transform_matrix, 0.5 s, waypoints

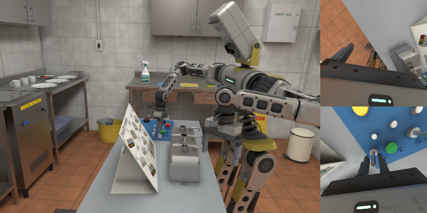R 404 -277 70, 0 0 -100, -49 -87 0, 25. L 310 380 233, 1 0 -100, 55 -84 0, 110. Base. Camera 629 1033 607, -16 -94 -29, -99 16 2
right matrix: 0.872 -0.490 0.002 0.404 -0.490 -0.872 -0.001 -0.277 0.002 0.000 -1.000 0.070; gripper: 0.025
left matrix: 0.837 0.547 0.006 0.310 0.547 -0.837 0.000 0.380 0.005 0.003 -1.000 0.233; gripper: 0.110
base: 0.000 0.000 0.000

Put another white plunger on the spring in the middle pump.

right matrix: 0.872 -0.490 0.002 0.403 -0.490 -0.872 -0.001 -0.272 0.002 0.000 -1.000 0.095; gripper: 0.000
left matrix: 0.842 0.539 0.001 0.309 0.539 -0.842 -0.001 0.380 0.001 0.001 -1.000 0.232
base: 0.001 0.000 0.000
